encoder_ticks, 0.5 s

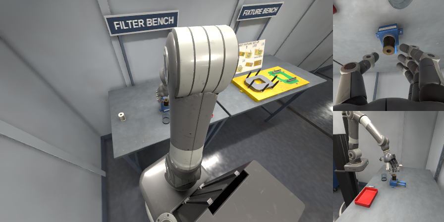R joints 18 5 -9 126 -6 31 -100, 507 -225 991, 34 -17 -92, 45 89 0, 52, tips 0 -39 176, 30 37 178, 0 36 178, -30 36 178. Torso joints 705. Camera 3 114 1569, 53 -35 -77, -56 -83 0
2258,2102,1949,3483,1979,2401,915,52,0,-39,176,30,37,178,0,36,178,-30,36,178,705

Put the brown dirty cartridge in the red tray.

2272,2155,1960,3518,2048,2279,909,52,0,-39,176,30,37,178,0,36,178,-30,37,179,705
